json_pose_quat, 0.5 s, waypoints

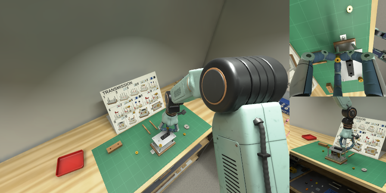R 470 17 86, 0 0 -100, -97 24 0, 14, tips 0 -15 133, 13 7 132, -13 7 133. Base. Camera 56 201 725, 75 -8 -66, -11 -99 0
{"arm": {"position": [0.470, 0.017, 0.086], "rotation": [0.001, -0.618, 0.786, 0.001], "gripper": 0.014, "thumb": [0.000, -0.015, 0.133], "index": [0.013, 0.007, 0.132], "middle": [-0.013, 0.007, 0.133]}, "base": [0.000, 0.000, 0.000]}

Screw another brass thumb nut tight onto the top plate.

{"arm": {"position": [0.471, 0.017, 0.090], "rotation": [0.001, -0.625, 0.781, 0.001], "gripper": 0.018, "thumb": [0.000, -0.017, 0.133], "index": [0.015, 0.009, 0.132], "middle": [-0.015, 0.008, 0.133]}}
